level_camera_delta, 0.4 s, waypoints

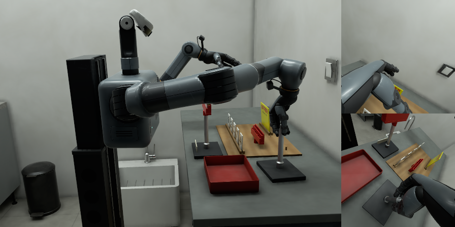R 377 377 1094, 6 93 -37, -17 37 91, 13, tips 16 32 123, 25 61 125, 6 60 124, -13 57 121. L 276 197 1544, 53 55 -65, -78 0 -63, 96, tips 17 13 122, 29 -106 124, 6 -107 125, -18 -107 121. Base. Camera 1384, -1 26 97, 100 5 0

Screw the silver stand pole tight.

R503500498500600499487t503517495i499491497m500497499r500501500 L500500500 B500500500
